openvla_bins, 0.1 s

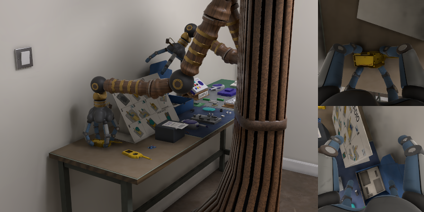R 27 -202 2490, -57 82 -1, -3 -1 100, 195, tips 0 -110 179, 109 0 179, 0 109 179, -109 0 179. L -280 171 2119, 1 96 28, 89 -13 44, 78, tips 0 48 179, 49 0 179, 0 -50 179, -49 0 179. Base. Camera 783, -1 -96 -28

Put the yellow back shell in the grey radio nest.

128 128 128 128 128 128 255 128 128 128 128 128 128 128 128 128 128 128 128 128 128 128 128 128 128 92 128 128 128 128 128 128 128 128 128 128 128 128 128 128 128
